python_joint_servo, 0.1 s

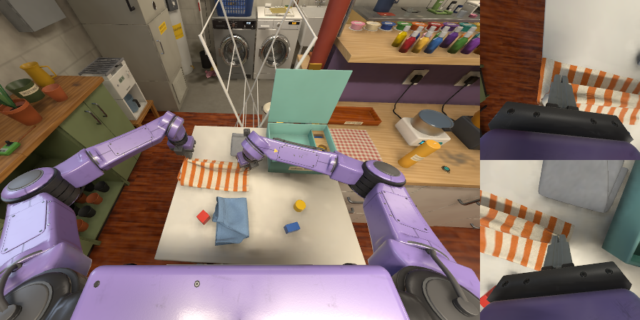R joints 69 29 97 103 29 95 23, 509 -26 68, 29 12 -95, 38 -93 0, 2. L joints 75 50 96 94 46 94 12, 559 232 67, 14 -1 -99, -9 -100 0, 2. Torso joints 805. Base. Head 0 55. Camera 122 0 651, 57 0 -82, 0 -100 0
right.servo_j([1.207, 0.509, 1.696, 1.799, 0.498, 1.657, 0.404])
right.gripper.move(0.002)
left.servo_j([1.302, 0.864, 1.675, 1.645, 0.805, 1.647, 0.206])
left.gripper.move(0.002)
torso.move(0.805)
base.move(0.000, 0.000, 0.000)
head.move(-0.001, 0.960)

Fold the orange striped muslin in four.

right.servo_j([1.207, 0.489, 1.694, 1.774, 0.499, 1.652, 0.398])
right.gripper.move(0.001)
left.servo_j([1.286, 0.857, 1.693, 1.616, 0.797, 1.655, 0.169])
left.gripper.move(0.001)
head.move(0.001, 0.959)
